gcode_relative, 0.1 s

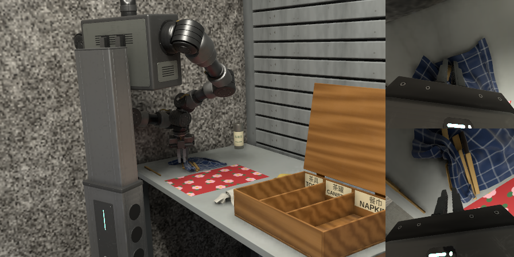R 375 39 54, 12 9 -99, 63 -77 1, 12. L 505 122 17, 0 0 -100, 59 -81 1, 11. Base. Camera -1256 -1229 639, 79 58 -21, 58 -81 -6

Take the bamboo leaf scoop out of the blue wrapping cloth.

T1 G91 G1 X1.3 Y4.6 Z-4.7 A-0.1 B0.4 C-0.4 S12.0
T2 G91 G1 X0.0 Y0.0 Z0.0 A0.0 B0.0 C0.0 S5.4
